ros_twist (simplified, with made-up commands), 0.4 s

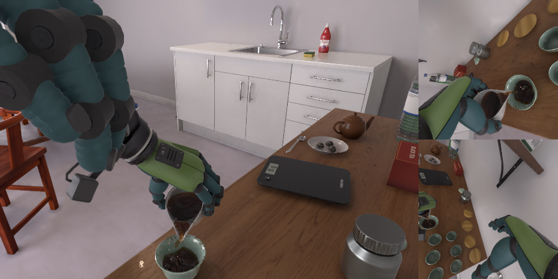R 595 0 361, 0 0 -100, 91 42 0, 96, tips 15 -12 123, 21 106 124, 4 106 125, -13 107 122, -28 104 102. L 567 279 103, -10 37 -93, -98 -19 3, 67, tips 16 -7 125, 21 -88 125, 4 -89 125, -13 -84 122, -28 -84 109. Camera 733 -75 408, -29 86 -42, 95 32 0

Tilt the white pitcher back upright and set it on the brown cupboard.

right_twist: {linear: {x: 0.000, y: 0.000, z: 0.000}, angular: {x: 0.00, y: 0.00, z: 0.00}}
right_gripper: {position: 0.096}
right_thumb: {thumb_x: 0.000, thumb_y: 0.000, thumb_z: 0.000}
right_index: {index_x: 0.000, index_y: 0.000, index_z: 0.000}
right_middle: {middle_x: 0.000, middle_y: 0.000, middle_z: 0.000}
right_ring: {ring_x: 0.000, ring_y: 0.000, ring_z: 0.000}
right_little: {little_x: 0.000, little_y: 0.000, little_z: 0.000}
left_twist: {linear: {x: -0.004, y: 0.003, z: -0.002}, angular: {x: -0.19, y: -0.02, z: 0.00}}
left_gripper: {position: 0.052}
left_thumb: {thumb_x: 0.000, thumb_y: 0.000, thumb_z: 0.000}
left_index: {index_x: 0.000, index_y: 0.000, index_z: 0.000}
left_middle: {middle_x: 0.000, middle_y: 0.000, middle_z: 0.000}
left_ring: {ring_x: 0.000, ring_y: 0.000, ring_z: 0.000}
left_little: {little_x: 0.000, little_y: 0.000, little_z: 0.000}
